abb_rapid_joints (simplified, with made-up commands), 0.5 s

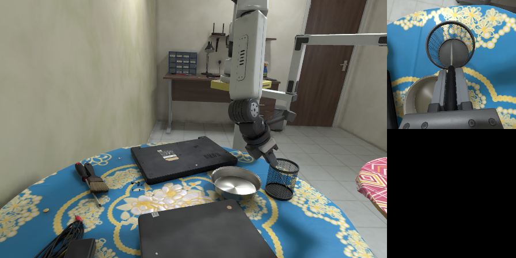R joints -36 57 97 40 54 28, 375 314 119, -55 24 -80, 40 91 0, 12. Camera 924 524 401, -69 -64 -34, -69 72 4
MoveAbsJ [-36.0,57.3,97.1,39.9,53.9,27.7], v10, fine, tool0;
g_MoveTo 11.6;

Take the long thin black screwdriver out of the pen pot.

MoveAbsJ [-34.0,44.7,102.0,35.3,58.2,37.2], v200, fine, tool0;
g_MoveTo 0.0;
